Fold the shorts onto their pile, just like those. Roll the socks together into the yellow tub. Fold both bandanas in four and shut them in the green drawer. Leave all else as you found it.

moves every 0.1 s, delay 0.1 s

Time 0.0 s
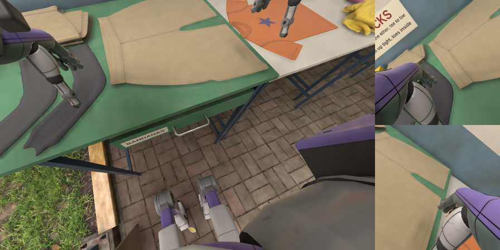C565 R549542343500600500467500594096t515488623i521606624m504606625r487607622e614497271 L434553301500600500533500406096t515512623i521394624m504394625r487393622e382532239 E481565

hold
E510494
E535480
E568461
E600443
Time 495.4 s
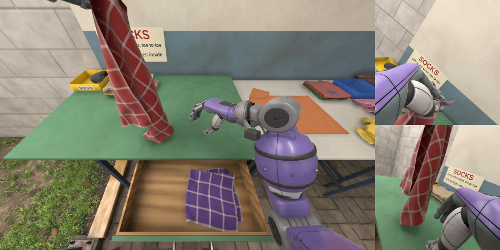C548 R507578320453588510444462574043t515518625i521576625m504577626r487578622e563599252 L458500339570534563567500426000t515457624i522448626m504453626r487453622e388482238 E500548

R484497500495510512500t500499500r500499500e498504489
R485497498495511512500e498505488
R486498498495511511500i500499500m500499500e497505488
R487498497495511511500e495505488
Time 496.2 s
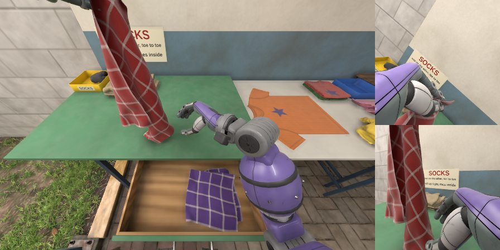C548 R493575319430569517486463592043t515518625i521576625m504576626r487576622e559603243 L458500339570534563567500426000t515457624i522448626m504453626r487453622e388482238 E500548

R488497496496511511500e487505487
R487498496495511512500e485505486
R486497497494511512500r500499500e482504486
R487497497494512512500e480503485
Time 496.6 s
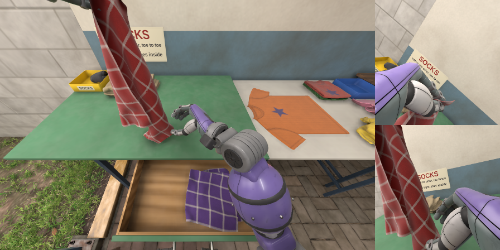C548 R487573318422558524507470595041t515519625i521575625m504575626r487576622e554605237 L458500339570534563567500426000t515457624i522448626m504453626r487453622e388482238 E500548

R486498496495512512500e478503484
R486498496495512512500e477503484
R486497496494512512500i500499500e476501484
R487497495494511512500e476500484
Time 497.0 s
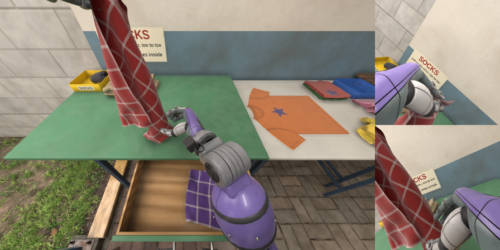C548 R481572317418545535530481594041t515519625i521575625m504575626r487575622e544606231 L458500339570534563567500426000t515457624i522448626m504453626r487453622e388482238 E500548

R487497496495511512500e476499484
R487497496494512512500e475498484
R487497496495511512500e477496485
R492498497497507508500e486497491
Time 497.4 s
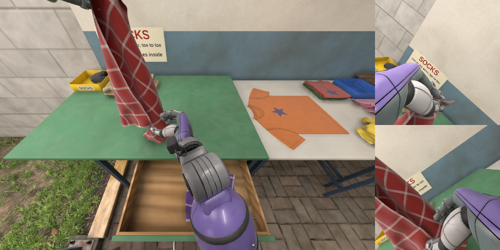C548 R475570315418534546548496588041t515519625i521574625m504575626r487575622e534606224 L458500339570534563567500426000t515457624i522448626m504453626r487453622e388482238 E500548

hold
hold
hold
R498502505e502500507
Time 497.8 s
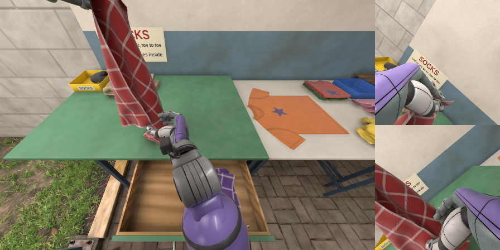C548 R474569315418531549551500586041t515519625i521574625m504575626r487575622e530605221 L458500339570534563567500426000t515457624i522448626m504453626r487453622e388482238 E500548

R496504511e504501514
R495504512e505501516
R495504511e505500514
R494503509e504499513
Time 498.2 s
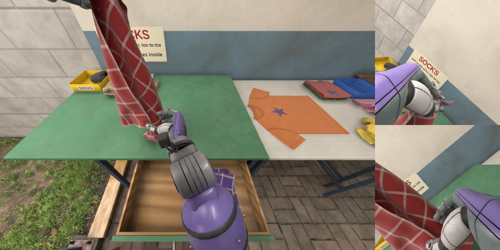C548 R472571319418531549551500586041t515519625i521574625m504575626r487575622e531605226 L457500339570534563567500426000t515457624i522448626m504453626r487453622e388482238 E500548

R494503507e504499512
R493502505e503500511
R493502504e502499510
R492501504e501499510
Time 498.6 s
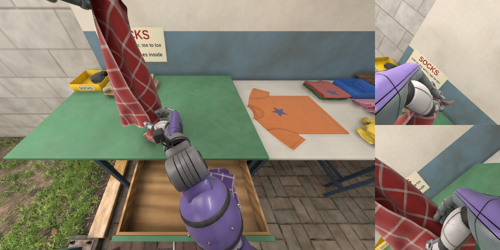C548 R470572322418531549551500586041t515519625i521574625m504575626r487575622e533605231 L458500339570534563567500426000t515457624i522448626m504453626r487453622e388482238 E500548

R491501503e500498510
R491501503e500499509
R491501502e500499509
R492501501e501499508
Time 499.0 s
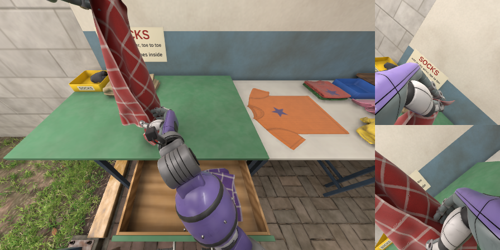C548 R465572323418531549551500586041t515519625i521574625m504575626r487575622e533605235 L458500339570534563567500426000t515457624i522448626m504453626r487453622e388482238 E500548

R492500500e501498508
R492500499e501498508
R492501500e501498508
R492502500e501498507
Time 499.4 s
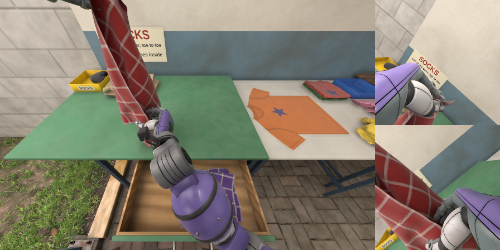C548 R462572323418531549551500586041t515519625i521574625m504575626r487575622e534604239 L458500339570534563567500426000t515457624i522448626m504453626r487453622e388482238 E500548

R493501499e500498507
R495500499e500499505
hold
hold
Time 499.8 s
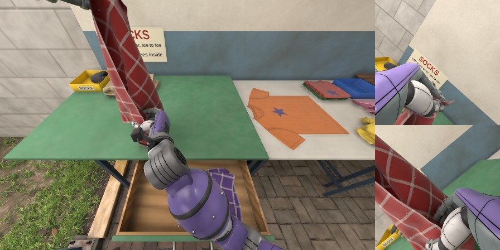C548 R459573323418531549551500586041t515519625i521574625m504575626r487575622e534604241 L458500339570534563567500426000t515457624i522448626m504453626r487453622e388482238 E500548

hold
hold
hold
hold
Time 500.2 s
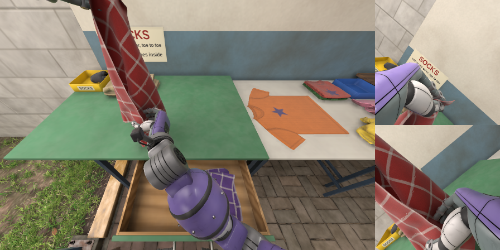C548 R459573323418531549551500586041t515519625i521574625m504575626r487575622e534604241 L458500339570534563567500426000t515457624i522448626m504453626r487453622e388482238 E500548

hold
hold
hold
hold
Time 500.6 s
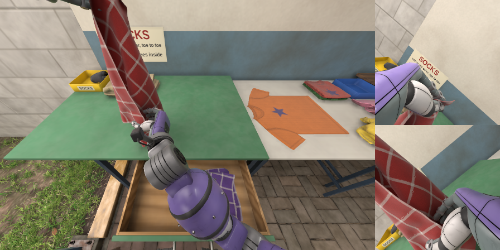C548 R459573323418531549551500586041t515519625i521574625m504575626r487575622e534604241 L458500339570534563567500426000t515457624i522448626m504453626r487453622e388482238 E500548

hold
hold
hold
hold
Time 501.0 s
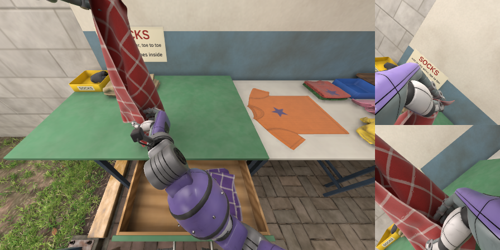C548 R459573323418531549551500586041t515519625i521574625m504575626r487575622e534604241 L458500339570534563567500426000t515457624i522448626m504453626r487453622e388482238 E500548

hold
hold
hold
hold
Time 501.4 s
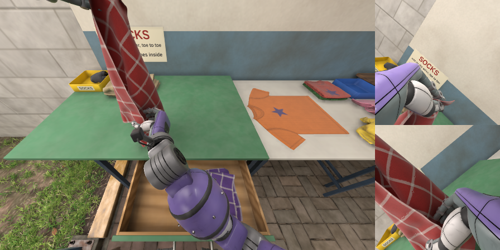C548 R459573323418531549551500586041t515519625i521574625m504575626r487575622e534604241 L458500339570534563567500426000t515457624i522448626m504453626r487453622e388482238 E500548

hold
R498501500t500502500i500498500m500498500r500498500e502500503
R497502501t500506499i500497499r500493500e503499506
R496503502t500502500i500498500m500498500r500497500e504498508
R495503501t500505499i500497499m500498499r500495500e504498508
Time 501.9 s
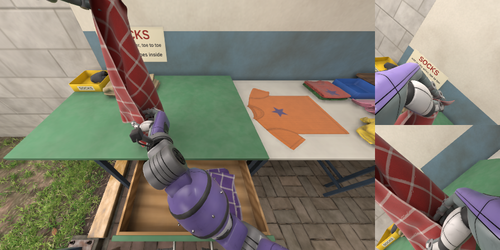C548 R459573323418531549551500586037t515521624i521572625m504573625r487572622e535603243 L458500339570534563567500426000t515457624i522448626m504453626r487453622e388482238 E500548

R495503501t501513498i500493499m500496499e503498508
R496502501t500503500i500497500m500495500e503498508
R496502501t500502500m500499500r500498500e503498509
R496503501t500508498i500495499m500496499r500496500e503498509
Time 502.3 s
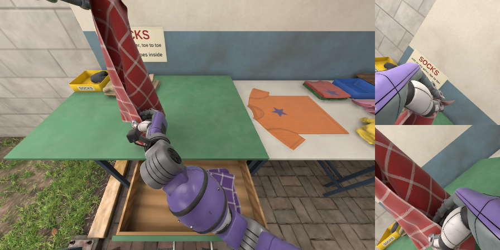C548 R457574324418531549551500586023t516530623i521567624m504569625r487568622e536603246 L458500339570534563567500426000t515457624i522448626m504453626r487453622e388482238 E500548

R496503501t500499501i500498501m500497501r500499500e503497509
R496503501t500505499i500497500m500498500r500498500e502497507
R497501501t501514496i500492498m500495499r500497500e501498505
Rt501517495i500491497m500494498r500496500
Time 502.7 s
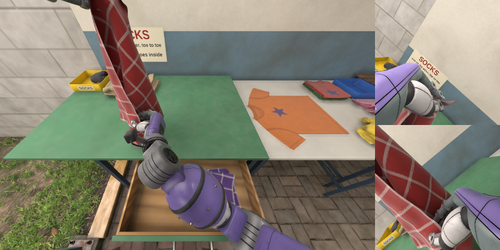C548 R455576325418531549551500586019t515532623i521565625m504566625r487565622e538602249 L458500339570534563567500426000t515457624i522448626m504453626r487453622e388482238 E500548

Rt501506498i500496499m500496499r500496499
Rt500497502i500501501r500496499
Rt499494502i500501501m500501501r500497500
Rt499494502i500502501
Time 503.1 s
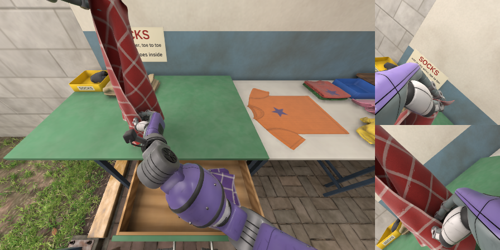C548 R455576325418531549551500586002t516543621i521558623m504561624r487560621e538601250 L458500339570534563567500426000t515457624i522448626m504453626r487453622e388482238 E500548

Rt499495502m500500501r500499500
Ri500502501
Rt500497501r500499500
Rr500498500
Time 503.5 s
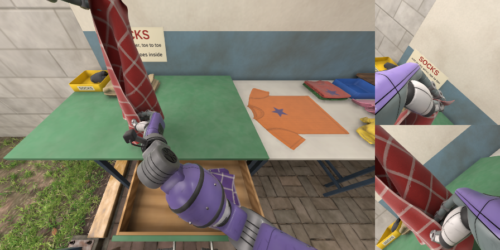C548 R455576325418531549551500586010t515536623i521561625m504562625r487558622e538601250 L458500339570534563567500426000t515457624i522448626m504453626r487453622e388482238 E500548

hold
hold
hold
hold
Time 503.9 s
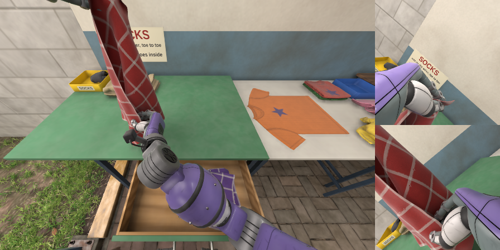C548 R455576325418531549551500586012t515535624i521562625m504561625r487556622e538601250 L458500339570534563567500426000t515457624i522448626m504453626r487453622e388482238 E500548

hold
hold
hold
hold
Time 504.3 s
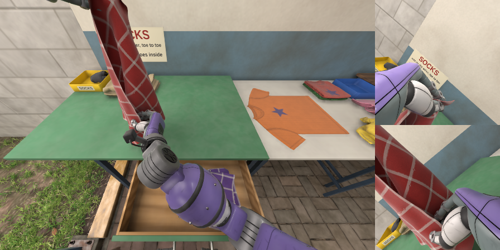C548 R455576325418531549551500586012t515535624i521562625m504561625r487556621e538601250 L458500339570534563567500426000t515457624i522448626m504453626r487453622e388482238 E500548

hold
hold
hold
hold
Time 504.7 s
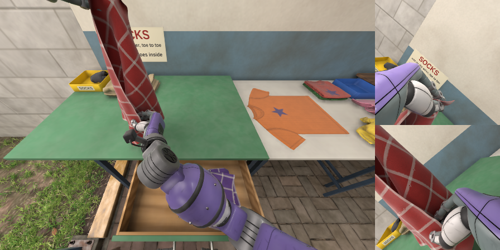C548 R455576325418531549551500586012t515535624i521562625m504561625r487556621e538601250 L458500339570534563567500426000t515457624i522448626m504453626r487453622e388482238 E500548

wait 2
Rt500499500
hold
Rr500501500
R499501500t500499500r500503500
R497501500t500502500i500497500m500497500r500502500
R497501501t501508498i500495498m500498499r500499500e501498505
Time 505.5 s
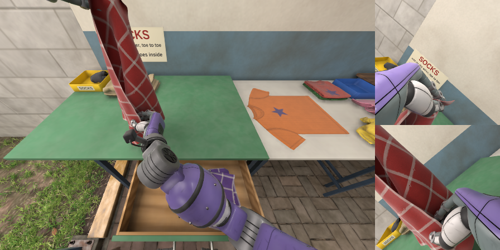C548 R454576325418531549551500586013t515534624i521562625m504561625r487557621e538601250 L458500339570534563567500426000t515457624i522448626m504453626r487453622e388482238 E500548

Rt502518494i500490496m500496498e503497507
Rt503524490i499487495m500494497r500498500
R500500500
Rr500499500
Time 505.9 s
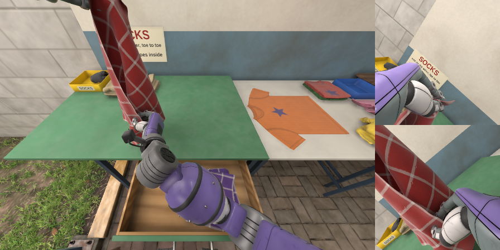C548 R454576325418531549551500586000t516544621i521556623m504556623r487556621e538601252 L458500339570534563567500426000t515457624i522448626m504453626r487453622e388482238 E500548

Rt503515493i500488496m501497500r500498500
R499500500t503516493
Ri499487495m500496499r500498500
Rt503517492i499487495m500495498r500498500
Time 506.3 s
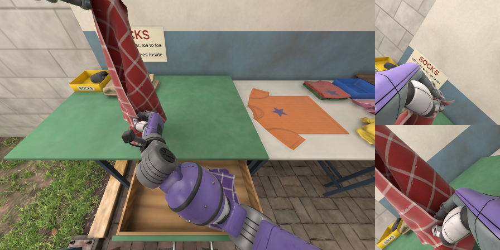C548 R453576325418531549551500586000t515546621i521556624m505555623r487555622e538601252 L458500339570534563567500426000t515457624i522448626m504453626r487453622e388482238 E500548

Ri499486495
Rm500495498
Rm500494498r500499500
Rt503517492i498486494
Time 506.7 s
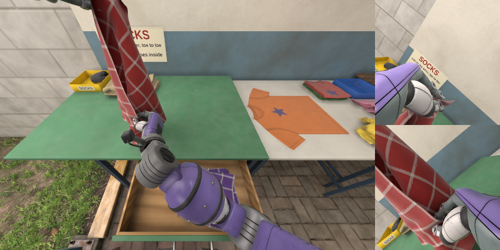C548 R453576325418531549551500586000t515546621i521555625m504555624r487553622e538601252 L458500339570534563567500426000t515457624i522448626m504453626r487453622e388482238 E500548

Rt503518492
Rr500499500
Ri500485494
Rt504518491m501494498
hold
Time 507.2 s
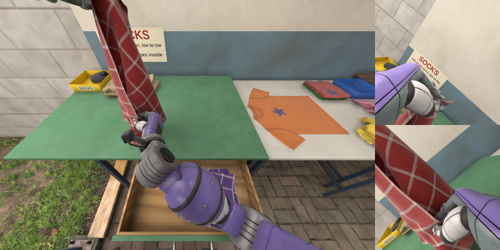C548 R453576325418531549551500586000t514547621i520556625m504554624r487551622e538601252 L458500339570534563567500426000t515457624i522448626m504453626r487453622e388482238 E500548

R505499499r500499500
R515496498i499484493
R522494497500499500500
R524493496e523501501
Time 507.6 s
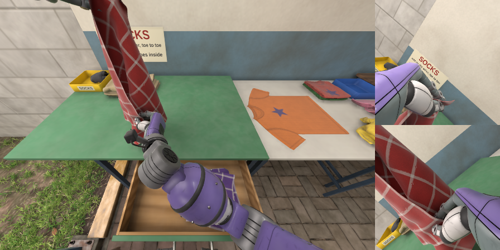C548 R456576324418531549551500586000t515547621i522556625m504554624r487551622e540601251 L458500339570534563567500426000t515457624i522448626m504453626r487453622e388482238 E500548

R525494496500499500500
R525493497500499500500t502519491
R524493497
R524494497500499500500m500493497
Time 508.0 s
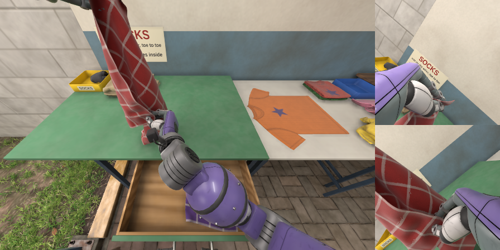C548 R467572323417531547550500587000t516547621i522555625m504554624r487550622e550601251 L457500339570534563567500426000t515457624i522448626m504453626r487453622e388482238 E500548

R524494496e525497500
R524493496500499500500
R520494497r500499500
R510498499
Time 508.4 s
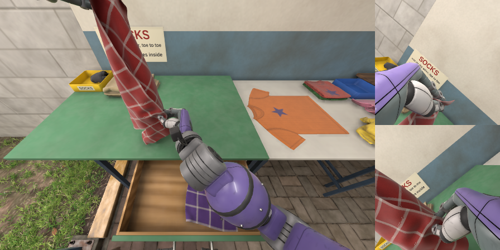C548 R478569321417531546548500587000t516547622i523556625m504554625r487550622e560600250 L457500339570534563567500426000t515457624i522448626m504453626r487453622e388482238 E500548

hold
hold
hold
hold
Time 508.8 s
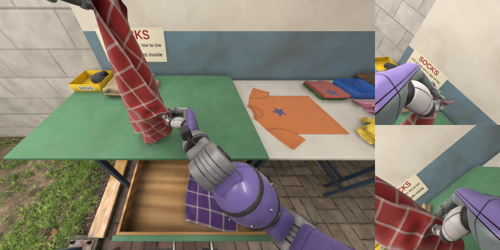C548 R480569321417531546548500588000t516547622i523556625m504554625r487549622e562600250 L458500339570534563567500426000t515457624i522448626m504453626r487453622e388482238 E500548

hold
hold
hold
hold
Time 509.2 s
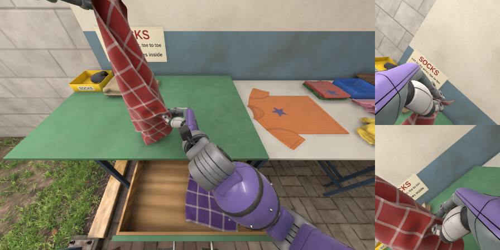C548 R480569321417531546548500588000t516547622i523556625m504554625r487549622e562600250 L458500339570534563567500426000t515457624i522448626m504453626r487453622e388482238 E500548

hold
hold
hold
R507499505501498496500 L500501500e498504502
R514497511503496492500 L499502500500501500500e495508503
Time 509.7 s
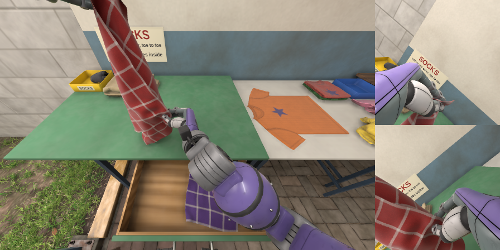C548 R480569321417531546548500588000t516547622i523556625m504554625r487549622e562600250 L458500339570534563567500426000t515457624i522448626m504453626r487453622e388482238 E500548

R517496513504495492500 L498504501499502501500e493510502
R517495512503495492500 L498504501500502500500e494510502
R517494510503495491500 L497504500500502500500e495509501
R517492509504495491500 L497505500500502500500
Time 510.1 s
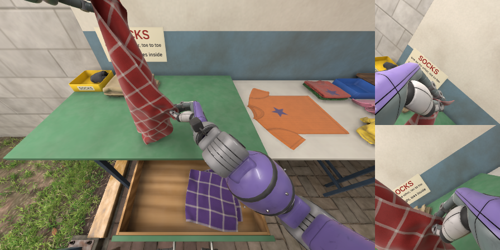C548 R487568325418538542542491590000t516547622i523556625m504554625r487549622e572594255 L457502339571534562566500425000t515457624i522448626m504453626r487453622e386485239 E500548

R516492508504495491500 L497505500500502500500
R516492508503495491500 L497506500
R516491506503495492500 L497505501500502500500
R516491504503495492500 L497505501499502500500
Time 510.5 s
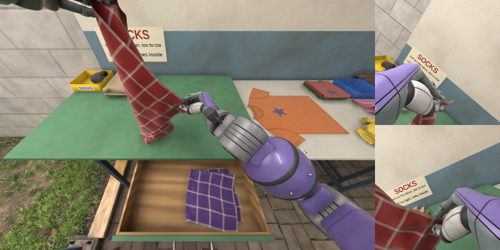C548 R494564329421547538533480592000t516548621i523556625m504554625r487549622e583586260 L456504339572534560564500423000t515457624i522448626m504453626r487453622e384489239 E500548

R517488502504495491500e525475505 L496506500499502500500
R517486501504495491500e526473505 L496506500500502500500
R518484501504494491500 L495507500500502501500
R520481501504494491500 L494508499500502501500
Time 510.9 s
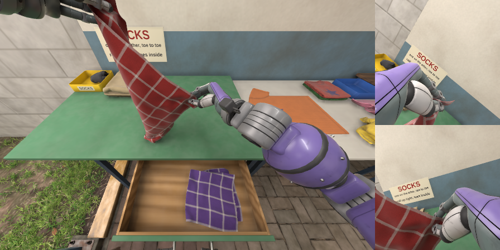C548 R502560330425556535522472593000t516548621i523556625m504554625r487549622e593576262 L454506339574535557561500421000t515457624i522448626m504453626r487453622e382491239 E500548

R520478501503495491500 L494508499500502500500
R519476501503495491500 L494508499500502500500
R517476501504495491500 L493508499500502500500
R514476500504495491500 L493509499500502500500
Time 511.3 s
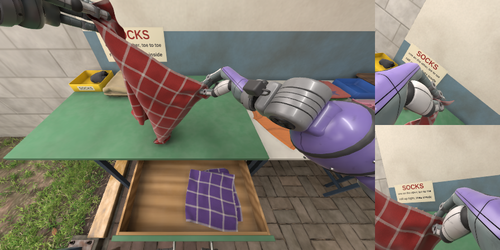C548 R510551330430564532510464593000t516548621i523556625m504554625r487549622e603563263 L452510339576535555559500419000t515457624i522448626m504453626r487453622e379496238 E500548

R510476500504494491500 L494509499499502500500
R506476500504494491500 L494508499499502500500
R503477500503495491500 L495507499500502501500
R500478500503496492500 L495507499500502501500
